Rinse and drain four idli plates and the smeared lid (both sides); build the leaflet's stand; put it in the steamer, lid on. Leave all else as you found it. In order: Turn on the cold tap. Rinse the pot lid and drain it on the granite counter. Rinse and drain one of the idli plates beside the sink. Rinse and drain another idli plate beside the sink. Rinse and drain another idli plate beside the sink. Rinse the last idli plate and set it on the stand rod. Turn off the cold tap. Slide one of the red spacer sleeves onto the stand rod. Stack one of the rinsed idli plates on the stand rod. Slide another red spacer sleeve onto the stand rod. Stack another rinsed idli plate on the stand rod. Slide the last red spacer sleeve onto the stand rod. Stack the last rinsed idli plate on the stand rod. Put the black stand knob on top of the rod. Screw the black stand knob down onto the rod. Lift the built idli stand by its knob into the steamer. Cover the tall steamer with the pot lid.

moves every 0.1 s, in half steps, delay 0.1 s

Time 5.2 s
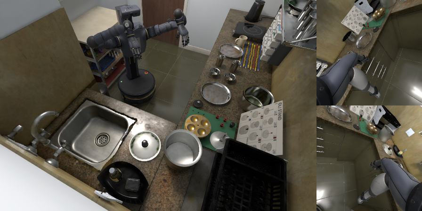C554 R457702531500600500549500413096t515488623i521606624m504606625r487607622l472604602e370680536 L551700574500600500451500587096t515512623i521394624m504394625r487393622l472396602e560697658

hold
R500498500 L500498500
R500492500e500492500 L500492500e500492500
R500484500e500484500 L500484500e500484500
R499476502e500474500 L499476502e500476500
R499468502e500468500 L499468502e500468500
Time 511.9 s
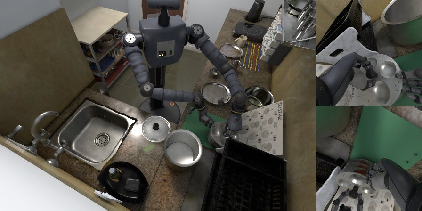C554 R592725375575521438484598513000t515541623i520552624m504553624r487553621l472552609e485681412 L609717361500600500516500599030t515477624i524432625m506432625r490459566l479461560e621682463

L500502502500504500500t500501500i500502500m501500500
L500502502500530500500t501485497i499507498m500507497r500500499l500500499
L500500502502556500500t503468489i498515495m500515493r500500497l500500497
L500500500502568500500t504457481i497522492m499521490l501500497
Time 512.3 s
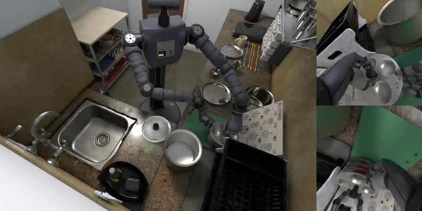C554 R592725375575521438484598513000t515541623i520552624m504553624r487553621l472552609e485681412 L609717361500600500536500593026t518475624i524434625m506434625r490459565l479461559e620680461

L498500500500566500500i497522491r500500497
L496498500498544500500t499458481i496524491m499520491r500500497l501499497
Lt496459480i496525490
Lt494459480r500500497
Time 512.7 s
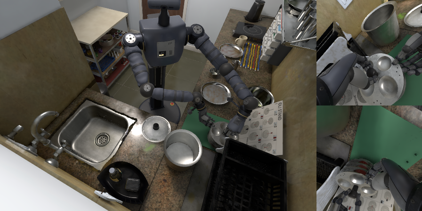C554 R592725375575521438484598513000t515541623i520552624m504553624r487553621l472552609e485681412 L609717361500600500563500578023t524473624i522433625m504437624r490459561l479460555e617677455

L498500502500502500500t493459480r500500497l500500498
hold
Lt492460480r499499497l500500498
L498500502500504500500
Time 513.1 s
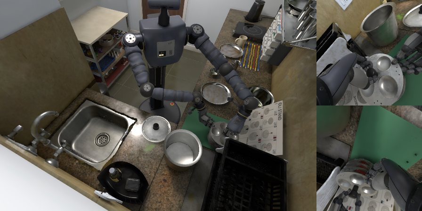C554 R592725375575521438484598513000t515541623i520552624m504553624r487553621l472552609e485681412 L609717361500600500563500577023t523473624i522433625m504437624r490459558l479460553e617676455

L498500502500516500500t491459480l500499499
L498500502500528500500
L498500502500522500500t490460480r500499499l500499499
hold
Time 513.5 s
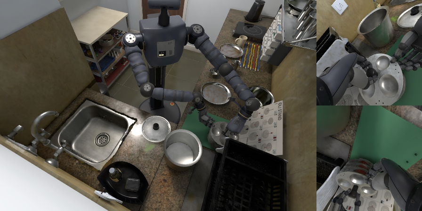C554 R592725375575521438484598513000t515541623i520552624m504553624r487553621l472552609e485681412 L609717361499600500572501569023t523473624i521433625m503437624r490458557l478459552e615674452

Lt488460480i499526490r500498499l500499499
L498500502500504498500
Rt504526487i499482491m501489493r501495497 L498500502500502498500
Rt501509497i500494498m500496498r500498499 L500500502500488500500
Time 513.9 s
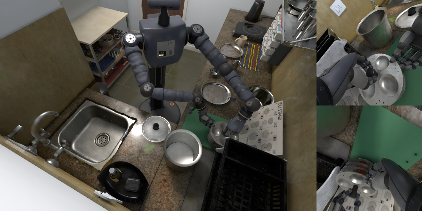C554 R592725375575521438484598513000t515541623i521552625m504553624r487553621l472552609e485681412 L609717361500600500572500569022t521473624i524433625m503437625r490457556l478458551e615674452

R494498500t500499500i500501500m500501500r500501500l500501500 L500500502500476500500t489460480i497524491
R477500516t500498500i499502500m500502500r500502500l500503500 L500500502500472500500
R458500531t500497500i499503500m500503500r500503500l500504500 L500500500500472500500
R449500540502500500500t500496500i499503500m500504500r500505500l500505500 L498498500500478500500t494460480i495520492m502522489
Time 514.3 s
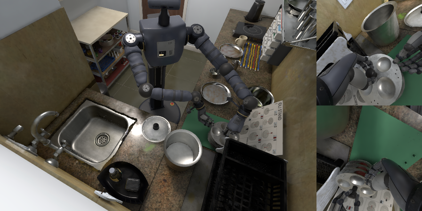C554 R588725378575521437484598513001t515539624i520555625m504555624r487555621l472554609e480682411 L609717361500600500557500582022t511473623i527437625m503433625r490457556l478458551e618678457

R451500538504502500500t500493500i500506500m500506500r500507500l501507500 L496498500500482500500t499461481i494517493m502525488
R456498533510508497500i501505500m500505500l500507500 L498496500500484500500t503461482i495515494
R462496527516514497500t500496501l500507500 L500492500502486500500t511462484i495512495m497526489
R465494519522520496500t500498501i501502501m500502501 L500482502502486498500t518463485m494525490
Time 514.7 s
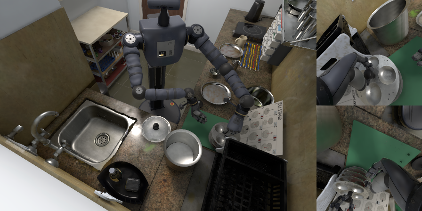C554 R578725385572524435486597521014t515533624i521561625m504561625r487562621l473562609e472685410 L609717361499600500546501589016t494469620i525445622m512433625r490457556l478458551e619680459

R467492512524526496500 L498470502500486498500t523464485m494525489
R467490510526528496500i500501500 L498458502500486498500t525463485m495526488
R467490510528526494500 L498450500500486498500t523462484i497512495m497528486
R465490509528526494500e480514505 L498442500500486498500t524462483m493527487
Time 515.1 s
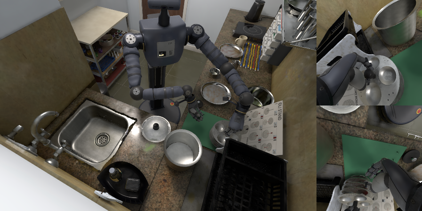C554 R571724387560535428495591541016t515532625i521562625m504562625r487562621l473564609e468686410 L609711361500600500536500593019t499471621i525442624m511432626r490457556l478458551e621678460

R463490509528526494500 L498446500500486498500t524461482i496513494
R463490509526526496500 L498464502t524460481i496514493m497528486
R462488505526526496500 Lt516459480i496519492m503526487
R462488505528528494500 L498494502500500500500t504459480i497523491m505520490
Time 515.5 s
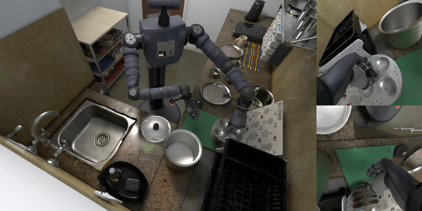C554 R563722388547548426508581558016t515532625i521562625m504562625r487562621l473564609e464688411 L609704361500600500530500595020t524472624i523434625m500440624r490457556l478458551e622676460

R458488503528528494500 Lt496460481i497526490m505515492
R456488501526526494500
R452486499526526496500 L498492502t493461481
R450486500526528496500 Lt493461481m502518490
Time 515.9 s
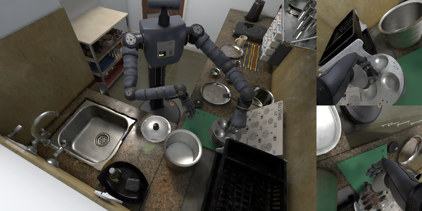C554 R553720388535561429524568570016t515532625i521562625m504562625r487562621l473564609e458690411 L609705361500600500530500595021t525472624i523433626m503438625r490457556l478458551e622676460

R448488498526528494500
R444488496526528494500 Lt493461481i497526489
R439486494526528496500
R437488492526528496500
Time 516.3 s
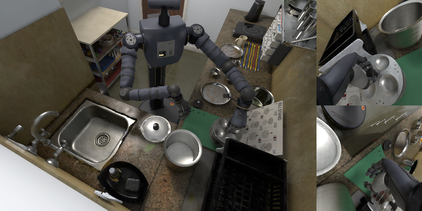C554 R541718387523573436541552575016t515532625i521562625m504562625r487562621l473564609e449691412 L609705361500600500530500595023t519472624i523434626m503436625r490457556l478458551e622676460

R435490493524528496500 Lt496461481m503522489
R433490493524528496500
R431490493524528496500 Li497524490
R431492491524530496500 Lt504457480i498519492m494520490
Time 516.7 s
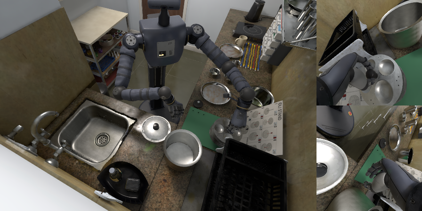C554 R526716386513584447558537573016t515532625i521562625m504562625r487562621l473564609e438691414 L609705361500600500530500595022t503475623i523440624m512435625r490457556l478458551e622676460

R433494491526530496500 Lt515457481i498514494m493521490
R437496492526530496500 Lt521458482m494523489
R441498492524528498500 Lt522459482m497525487
R447500494524528498500
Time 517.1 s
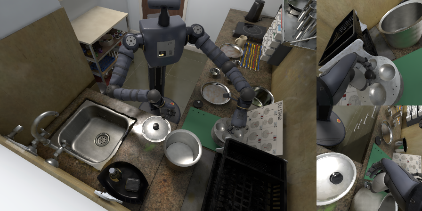C554 R513716384505592461574523564016t515532625i521562625m504562625r487562621l473564609e428691418 L609705361500600500530500595023t506474623i524440624m512434625r490457556l478458551e622676460

R451500493524530496500 Lt517457480i497516494m493524488
R460502495524530496500
R466504494526528498500
R472506496526528498500 Li497519492m504522489
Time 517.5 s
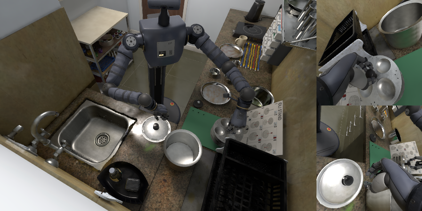C554 R504717383501598479586510549016t515532625i521562625m504562625r487562621l473564609e423691421 L609705361500600500530500595020t521473624i524437625m499438625r490457556l478458551e622676460

R476504496524528498500 Lt500460480i497521491m506519490
R482508497524528498500
R486516497522526498500 Lt495461481m502521488
R490544499516518499500
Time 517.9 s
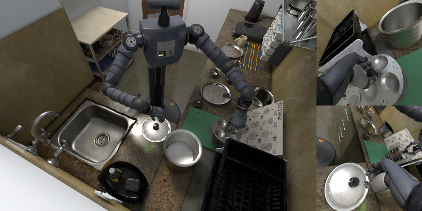C554 R500719383500600496595501532016t515532625i521562625m504562625r487562621l473564609e420692423 L609705361500600500530500595021t523472624i526436625m505436626r490457556l478458551e622676460

R494566500508510499500 Lt494460481
R498550502
R498518502 Lt505457479i494516493m493523488
Lt512458480i495514494m493524487
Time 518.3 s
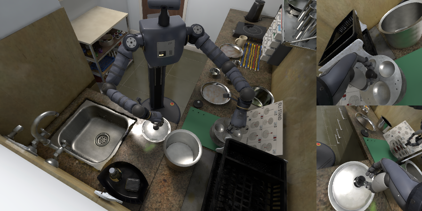C554 R499729383500600500596500527016t515532625i521562625m504562625r487562621l473564609e420695425 L609705361500600500530500595021t504473623i525441624m512433626r490457556l478458551e622676460

R498498504500500500500 Lt518459481m493526487
Lt519459480m493526486
Lt520458480m494527486
L496490502
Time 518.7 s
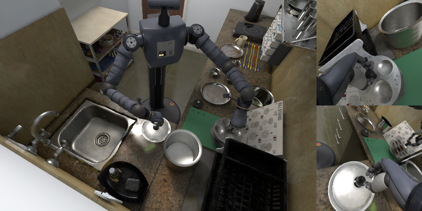C554 R499729383500600500596500527016t515532625i521562625m504562625r487562621l473564609e420695425 L609705361500600500530500595023t517474624i525438625m507434625r490457556l478458551e622676460

Lt507458480i496518493m498524488
hold
Lt495459480i497521492m501519490
hold
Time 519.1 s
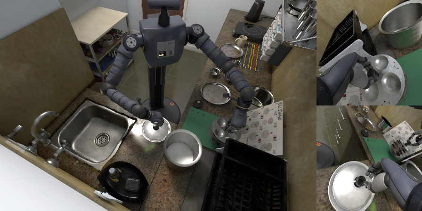C554 R499729383500600500596500527016t515532625i521562625m504562625r487562621l473564609e420695425 L609704361500600500530500595022t526474624i524436625m509436625r490457556l478458551e622676460

Lt493458480m496521488
hold
hold
Lt496458480i497520492
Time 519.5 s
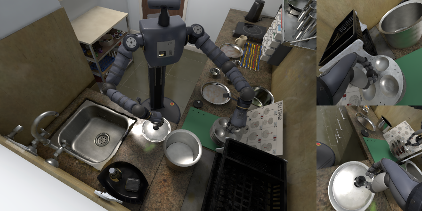C554 R499729383500600500596500527016t515532625i521562625m504562625r487562621l473564609e420695425 L609704361500600500530500595023t520474624i524437625m509435625r490457556l478458551e622676460

hold
Li497518493
hold
Lm495525487
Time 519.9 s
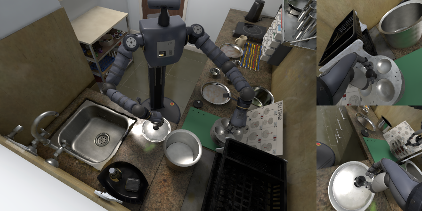C554 R499729383500600500596500527016t515532625i521562625m504562625r487562621l473564609e420695425 L609704361500600500530500595023t513473624i524438625m510433626r490457556l478458551e622676460

hold
Lt508459480i497516493m495527486
hold
hold
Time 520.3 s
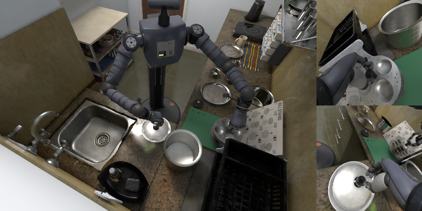C554 R499729383500600500596500527016t515532625i521562625m504562625r487562621l473564609e420695425 L609704361500600500530500595023t513473624i523438625m505433625r490457556l478458551e622676460

hold
Lm501525487
hold
hold
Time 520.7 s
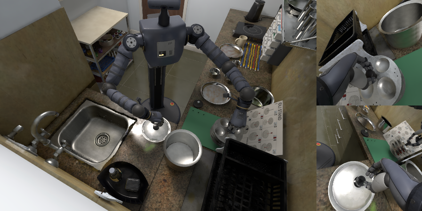C554 R499729383500600500596500527016t515532625i521562625m504562625r487562621l473564609e420695425 L609704361500600500530500595023t516474624i524438624m509434625r490457556l478458551e622676460

hold
hold
Lt506458479i497515495
hold
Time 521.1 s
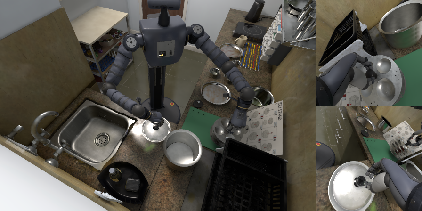C554 R499729383500600500596500527016t515532625i521562625m504562625r487562621l473564609e420695425 L609704361500600500530500595023t515474624i524439624m510434625r490457556l478458551e622676460

hold
hold
hold
hold
